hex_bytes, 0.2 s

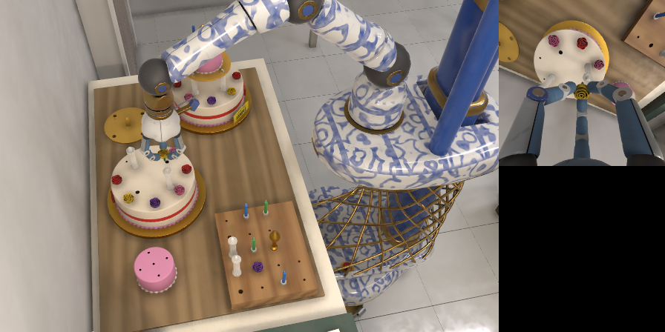R -206 983 803, -8 100 3, 13 4 -99, 20, tips 0 -18 146, 15 9 146, -16 9 146. Base. Camera 1217, 0 79 61, 100 0 0

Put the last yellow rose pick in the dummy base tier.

6626AA7EF7C47F54E6F5D800800800800800800800800800800800800
